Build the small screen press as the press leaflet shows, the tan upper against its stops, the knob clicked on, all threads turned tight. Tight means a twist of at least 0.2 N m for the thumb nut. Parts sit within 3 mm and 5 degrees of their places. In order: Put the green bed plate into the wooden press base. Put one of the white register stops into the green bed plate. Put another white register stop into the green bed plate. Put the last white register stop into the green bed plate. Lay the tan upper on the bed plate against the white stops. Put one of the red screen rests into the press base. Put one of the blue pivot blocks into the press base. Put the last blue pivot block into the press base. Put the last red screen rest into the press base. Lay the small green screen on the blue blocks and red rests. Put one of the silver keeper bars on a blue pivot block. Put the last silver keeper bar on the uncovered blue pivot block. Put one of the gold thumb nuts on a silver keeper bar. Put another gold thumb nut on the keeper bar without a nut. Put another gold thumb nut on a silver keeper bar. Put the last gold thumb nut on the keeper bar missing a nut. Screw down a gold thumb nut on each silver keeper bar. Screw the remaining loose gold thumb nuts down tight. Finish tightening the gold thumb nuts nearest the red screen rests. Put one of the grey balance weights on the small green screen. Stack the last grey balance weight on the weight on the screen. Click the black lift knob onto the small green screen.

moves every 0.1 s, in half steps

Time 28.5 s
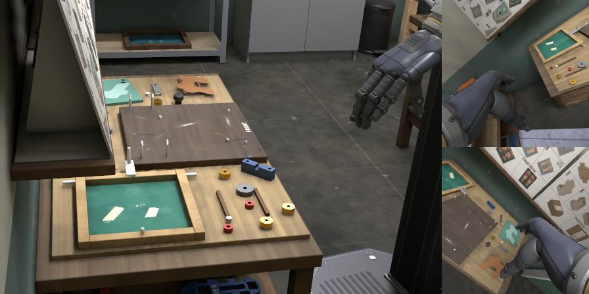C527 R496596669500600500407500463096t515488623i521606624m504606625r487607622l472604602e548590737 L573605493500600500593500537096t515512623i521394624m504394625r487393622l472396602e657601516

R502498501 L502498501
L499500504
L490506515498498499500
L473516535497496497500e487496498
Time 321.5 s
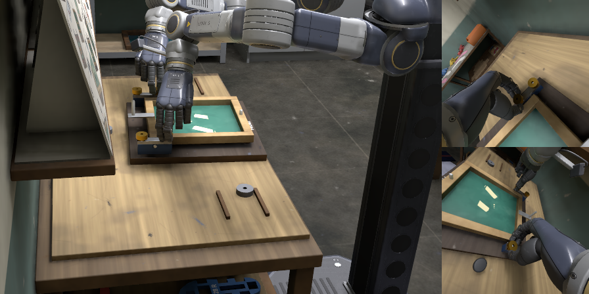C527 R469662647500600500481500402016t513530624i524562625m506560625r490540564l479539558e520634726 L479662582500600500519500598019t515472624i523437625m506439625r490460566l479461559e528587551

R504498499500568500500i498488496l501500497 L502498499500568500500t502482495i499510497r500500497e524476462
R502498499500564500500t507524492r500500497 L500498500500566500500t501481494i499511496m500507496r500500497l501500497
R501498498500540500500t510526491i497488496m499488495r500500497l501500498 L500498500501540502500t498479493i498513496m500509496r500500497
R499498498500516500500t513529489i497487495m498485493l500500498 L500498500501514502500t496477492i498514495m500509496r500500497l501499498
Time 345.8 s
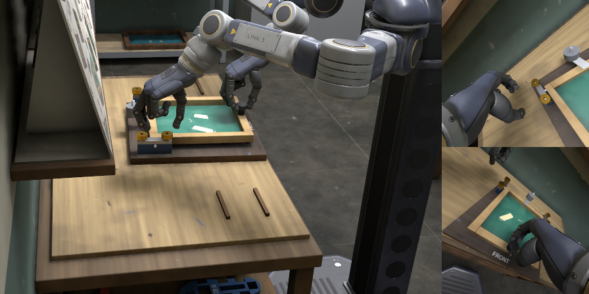C527 R522659621503600499401503485019t514528624i524561625m507563624r490543556l478542551e499593685 L477649568500600500599500515046t515484624i523423626m506423625r490460566l479461559e558595515

hold
R502496501
hold
hold
Rt504533487m499486494
R502498501
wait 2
R501502502t504529489i497485494m499487494l501500499
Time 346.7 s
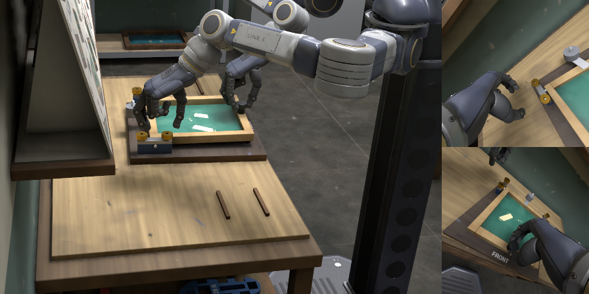C527 R522659621503600499401503485019t514529624i524561625m507563624r490543556l478542551e499592685 L477649568500600500599500515046t515484624i523423626m506423625r490460566l479461559e558594515

R502506501t503524492i498488496m499490496
Rt502520494i498490497m499492497
R501502502t502517495i498491497m499493497
R501502502t502515496i498492498m499494498
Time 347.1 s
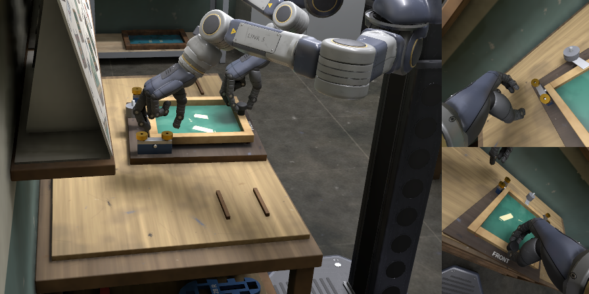C527 R522660621503600499401502484020t514528624i524561625m506563624r490543556l478542550e499593685 L477649568500600500599500515046t515484624i523423626m506423625r490460566l479461559e558594515

Rt502514496i499493498m500495498
Rt502513497i499494498
Rt501512497m500496498
Rt501509498i499496499m500497499 L507498502t500502500i500498500m500498500
Rt500503499i500499500m500499500 L531490506
Rt500499500i500501500m500501500 L561480509500498500500
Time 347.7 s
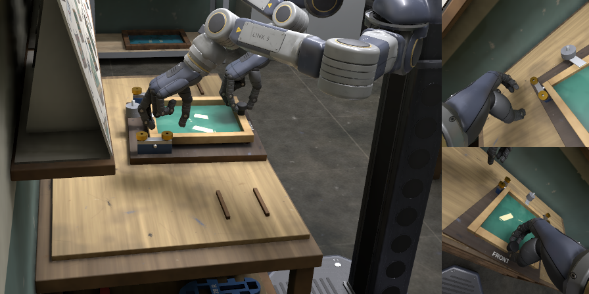C527 R521660621503600499401503485021t514526624i524562625m506563624r490543556l478542550e499593685 L482648569500600500599500515049t515485624i523421626m506421625r490460566l479461559e560594514

Rt500498500i500502500m500502500 L596470514499496498500
R502498501t500498500i500504500m500504500 L620464519499496498500e550502477
R503480503t500497500i500504500m500505500 L629462521500496500500e550516477
R500462506t500490500i500514500m500512501r500498504l501498502 L624462518499496498500e539520483
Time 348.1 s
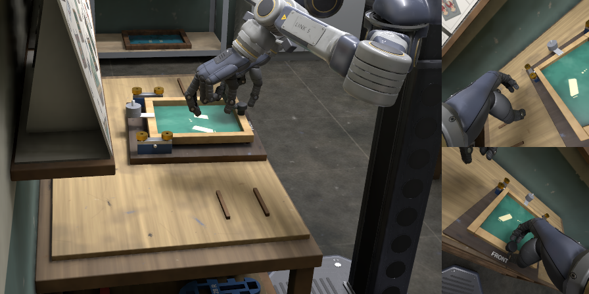C527 R522657622503600499401503485029t514523624i524566625m506568624r490543556l478542551e499592686 L507640573499600500598501518050t515486624i523421626m506421625r490460566l479461559e571594509

R491454528t501490500i500514500m500512501l500498505 L604468516
R482454553500498500500r500498507l500499504e521470586 L584476515499498498500
R472454583501496502500i499504500r500500504l500499506 L558484512
R465452602501496502500r500500504 L536488510e500506500
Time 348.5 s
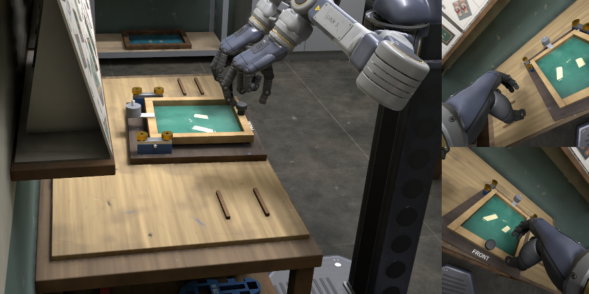C527 R516647635502600500401502483050t515514624i524579626m506579625r490541563l479539557e504586704 L523636575499600500598501520050t515486624i523421626m506421625r490460566l479461559e577594507

R466452604501496502500e572538662 L518494505e494512502
R468456597r500500502l500500502e582556641 L507498502499500498500e494506502
R471464579501498502500e584542609
R479470562r500499501e579516579
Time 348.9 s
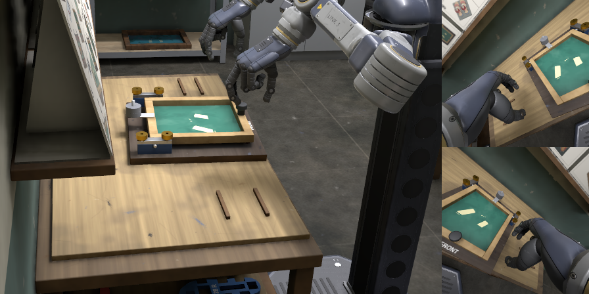C527 R509638654501600499402501481050t515514624i523579626m506579625r490541565l478539560e521594735 L524635576500600499598500520050t515486624i523421626m506421625r490460566l479461559e576595507

R487480541501498502500r500499501e561502551
R493488525
R497494511
R499498504
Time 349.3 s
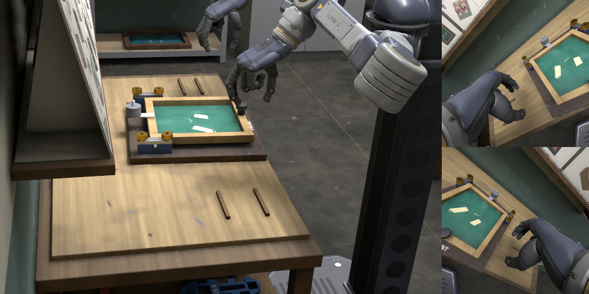C527 R507635659500600499402500480050t515514624i523579626m506579625r490540566l478539560e530595743 L524635576500600500598500520050t515486624i523421626m506421625r490460566l479461559e576595507

hold
hold
hold
hold
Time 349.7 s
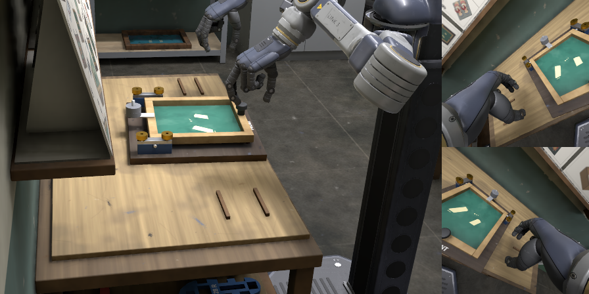C527 R507635659500600500402500480050t515514624i523579626m506579625r490540566l478539560e531596743 L524635576500600499598500520050t515486624i523421626m506421625r490460566l479461559e576595507

hold
hold
hold
hold
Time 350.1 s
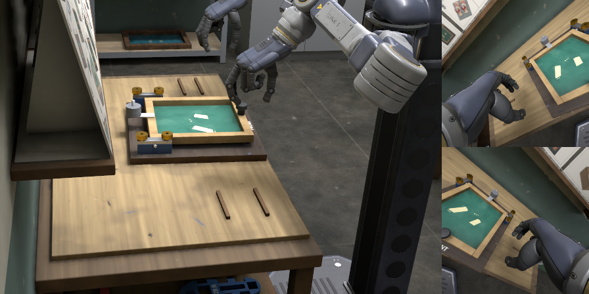C527 R507636659500600500402500480050t515514624i523579626m506579625r490540566l478539560e530596743 L524635576500600499598500520050t515486624i523421626m506421625r490460566l479461559e576595507

done
